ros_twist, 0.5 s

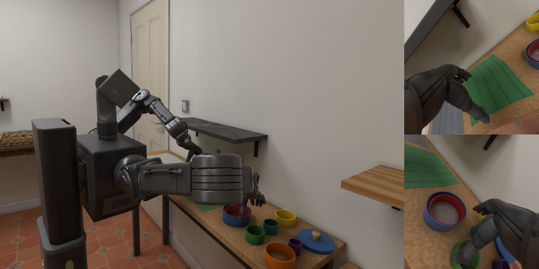R 427 -322 82, 5 8 -100, 97 25 7, 81, tips 13 -17 99, 17 94 102, 3 97 101, -11 97 98, -24 95 81. L 415 -23 171, 0 0 -100, -100 0 0, 81, tips 13 10 103, 18 -89 104, 3 -90 105, -11 -90 102, -24 -88 86. Base. Camera -205 -803 519, 63 75 -20, 77 -64 3

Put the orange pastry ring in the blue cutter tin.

right_twist: {linear: {x: -0.040, y: -0.130, z: 0.000}, angular: {x: -0.09, y: 0.04, z: 0.55}}
right_gripper: {position: 0.081}
right_thumb: {thumb_x: 0.000, thumb_y: 0.000, thumb_z: 0.000}
right_index: {index_x: 0.000, index_y: 0.000, index_z: 0.000}
right_middle: {middle_x: 0.000, middle_y: 0.000, middle_z: 0.000}
right_ring: {ring_x: 0.000, ring_y: 0.000, ring_z: 0.000}
right_little: {little_x: 0.000, little_y: 0.000, little_z: 0.000}
left_twist: {linear: {x: 0.000, y: -0.001, z: 0.000}, angular: {x: 0.00, y: 0.00, z: 0.00}}
left_gripper: {position: 0.081}
left_thumb: {thumb_x: 0.000, thumb_y: 0.000, thumb_z: 0.000}
left_index: {index_x: 0.000, index_y: 0.000, index_z: 0.000}
left_middle: {middle_x: 0.000, middle_y: 0.000, middle_z: 0.000}
left_ring: {ring_x: 0.000, ring_y: 0.000, ring_z: 0.000}
left_little: {little_x: 0.000, little_y: 0.000, little_z: 0.000}
cmd_vel: {linear: {x: 0.000, y: 0.000}, angular: {z: 0.000}}
